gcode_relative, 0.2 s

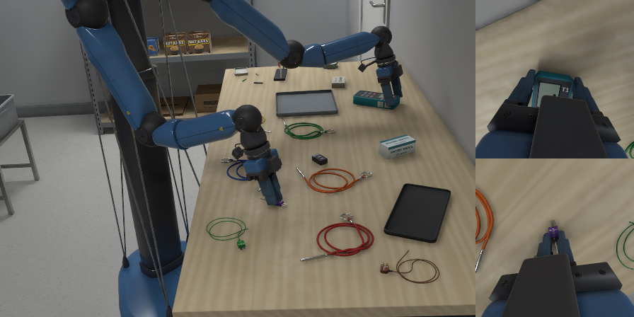R 590 -46 16, 30 6 -95, 20 -98 0, 15. L 452 710 33, 25 6 -97, 23 -97 0, 72. Base. Camera 1501 -929 773, -68 58 -45, 67 74 -8

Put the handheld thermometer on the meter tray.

T1 G91 G1 X-0.2 Y1.0 Z6.7 A0.0 B0.0 C0.0 S0.0
T2 G91 G1 X0.0 Y-1.1 Z9.0 A0.0 B0.0 C-0.4 S61.8
